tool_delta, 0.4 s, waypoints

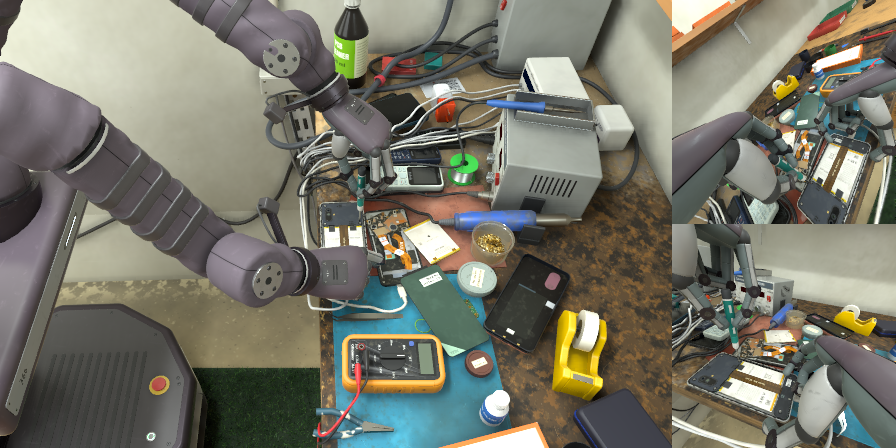R 13 753 522, 4 86 50, 100 -7 4, 41, tips 15 2 134, 15 81 135, 7 35 80, -9 32 70, -22 32 62. L 42 669 619, 6 100 -6, -87 8 48, 3, tips 15 -33 139, 24 -49 140, 7 -54 141, -9 -29 61, -22 -33 54. Camera 1549, 1 78 63, 100 -1 0

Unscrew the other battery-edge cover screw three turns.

R499500502501500500501t500501500i500501500m500500500r500500499l500500500 L501499502501497475497t501492498i499503499m499506497r500500500l500500500
